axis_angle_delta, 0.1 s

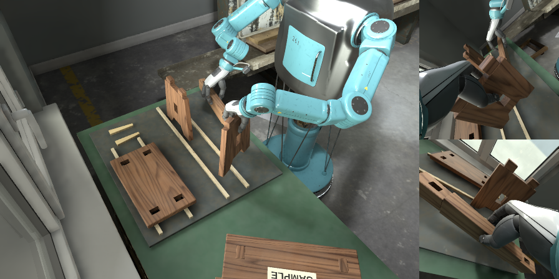R 492 -92 110, 3 14 -99, 98 -21 0, 22, tips 15 27 124, 20 64 125, 4 65 125. L 570 158 204, 0 1 -100, -15 99 1, 13, tips 17 -30 124, 16 -59 126, 4 -58 124. Base. Camera 1069 787 986, -37 -58 -73, -85 53 0

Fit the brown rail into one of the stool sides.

right position: 1.5 1.3 0.4; rotation: 0.55 -0.10 -0.83 5.7; gripper: 0.7; thumb: 0.3 2.8 -1.0; index: 0.0 -1.9 -0.7; middle: 0.0 -0.8 -0.3
left position: -0.6 0.2 -0.2; rotation: 0.09 0.04 -1.00 6.4; gripper: 0.0; thumb: 0.1 -2.9 -1.1; index: 0.4 2.3 -1.0; middle: 0.0 0.4 -0.1
